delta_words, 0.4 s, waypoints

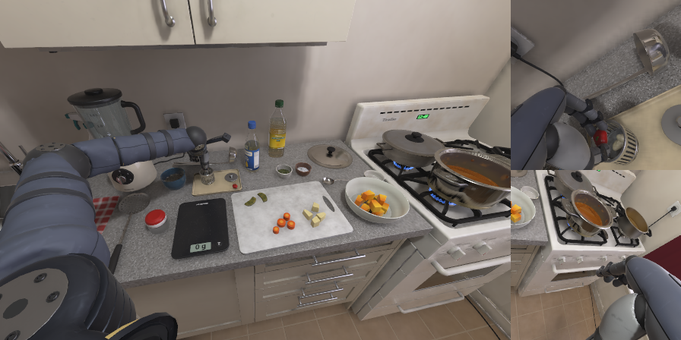R 555 211 56, 0 100 0, 53 0 85, 96, tips 15 -12 123, 21 106 124, 4 106 125, -13 107 122, -28 104 102. L -206 489 645, 0 100 1, 32 1 -95, 15, tips 15 -31 124, 25 -61 126, 6 -61 125, -10 -42 56, -22 -42 51. Base. Head 32 38. Camera 1474, 0 61 79, 100 0 0

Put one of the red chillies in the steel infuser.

R right 1 near 1 L right 2 down 5 tipaway 0 close 14t501499500i499500500r500499500l501500500 B501500499
